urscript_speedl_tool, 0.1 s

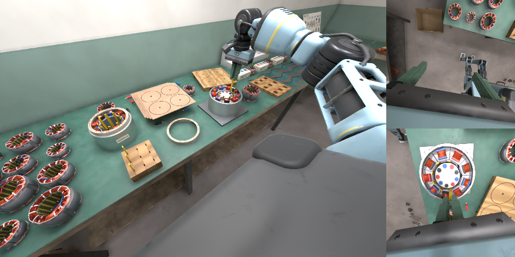R 196 295 597, -1 100 0, -71 0 71, 8. L -438 31 -211, 0 100 0, 81 0 59, 110. Base. Head -36 48. Camera 465, 0 74 67, 100 0 0

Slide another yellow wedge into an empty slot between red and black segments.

speedl(in_tool([-0.002, -0.001, 0.072, 0.00, 0.00, 0.00]), a=5) # right
rq_move(238) # right
speedl(in_tool([0.000, 0.000, 0.000, 0.00, 0.00, 0.00]), a=5) # left
rq_move(0) # left
set_base([0.000, 0.000, 0.00])
set_head([0.00, 0.00])
